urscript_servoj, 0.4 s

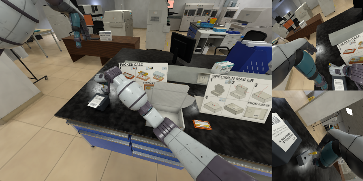R joints 65 0 -39 87 25 -62 -31, 836 202 139, 53 0 -85, 34 92 21, 17, tips 21 32 153, 23 84 155, 9 54 93. L joints 106 43 -48 101 61 -103 43, 763 222 489, 0 0 -100, -100 0 0, 119, tips 22 14 152, 30 -130 154, 6 -130 154. Torso joints 483. Base. Camera 198 -7 623, 74 -6 -67, -9 -100 0
servoj([1.1428, 0.0031, -0.6865, 1.5136, 0.4354, -1.0867, -0.5419]) # right
rq_move(218) # right
set_thumb([0.021, 0.032, 0.153]) # right
set_index([0.023, 0.084, 0.155]) # right
set_middle([0.009, 0.054, 0.093]) # right
servoj([1.8470, 0.7458, -0.8341, 1.7636, 1.0661, -1.8041, 0.7541]) # left
rq_move(0) # left
set_thumb([0.022, 0.014, 0.152]) # left
set_index([0.030, -0.130, 0.154]) # left
set_middle([0.006, -0.130, 0.154]) # left
set_torso([0.483])
set_base([0.000, 0.000, 0.0000])

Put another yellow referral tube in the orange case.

servoj([1.4506, -0.0847, -0.8590, 1.0721, 0.6115, -1.0928, -0.5035]) # right
rq_move(219) # right
set_thumb([0.021, 0.031, 0.153]) # right
servoj([1.8489, 0.7461, -0.8323, 1.7642, 1.0675, -1.8050, 0.7544]) # left
set_base([0.000, 0.000, -0.0001])
